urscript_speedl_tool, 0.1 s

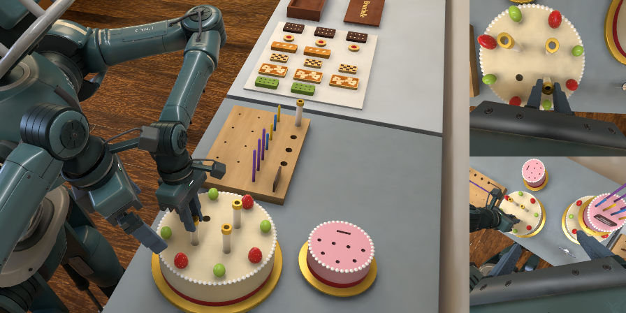R -133 572 523, 38 91 18, 43 0 -90, 110. L -84 810 727, 20 98 -9, -43 0 -90, 21. Base. Camera 1822, 0 66 75, 100 0 0

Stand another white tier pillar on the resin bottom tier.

speedl(in_tool([0.000, 0.000, 0.000, 0.00, 0.00, 0.00]), a=5) # right
rq_move(0) # right
speedl(in_tool([0.000, 0.000, 0.000, 0.00, 0.00, 0.00]), a=5) # left
rq_move(183) # left
set_base([0.000, 0.000, 0.00])
